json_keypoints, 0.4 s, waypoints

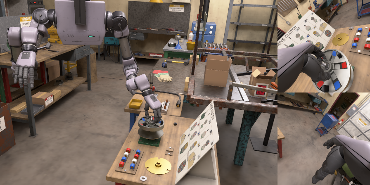R 476 -198 399, 0 0 -100, 100 0 0, 96, tips 15 -12 123, 26 105 124, 5 106 125, -16 106 122, -40 102 103. L 379 393 138, 0 0 -100, -82 -57 0, 46, tips 15 -16 124, 23 -77 126, 5 -78 125, -11 -40 66, -27 -38 59. Base. Camera 1601 122 778, -92 14 -36, 14 99 4
{"right": {"points": [476.1, -198.3, 519.4, 418.3, -198.2, 399.3, 534.3, -198.2, 399.4], "thumb": [15.0, -12.0, 123.1], "index": [25.9, 105.4, 124.4], "middle": [5.0, 106.3, 125.3], "ring": [-16.1, 106.2, 121.7], "little": [-39.7, 102.0, 103.2]}, "left": {"points": [379.1, 393.3, 257.6, 351.7, 374.5, 137.6, 406.2, 412.1, 137.6], "thumb": [14.8, -16.2, 124.2], "index": [23.2, -77.3, 125.6], "middle": [5.0, -77.5, 125.4], "ring": [-11.3, -40.3, 65.8], "little": [-27.1, -37.7, 59.0]}, "base": [0.0, 0.0, 0.000]}

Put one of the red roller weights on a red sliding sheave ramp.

{"right": {"points": [476.1, -198.2, 519.4, 418.3, -198.1, 399.3, 534.3, -198.1, 399.5]}, "left": {"points": [379.0, 393.5, 268.4, 351.2, 374.4, 148.5, 406.2, 412.4, 148.3], "thumb": [14.8, -16.1, 124.2], "index": [23.2, -78.5, 125.6], "middle": [5.0, -77.9, 125.7], "ring": [-11.3, -40.3, 66.2], "little": [-27.1, -37.8, 58.8]}, "base": [0.0, 0.1, 0.000]}
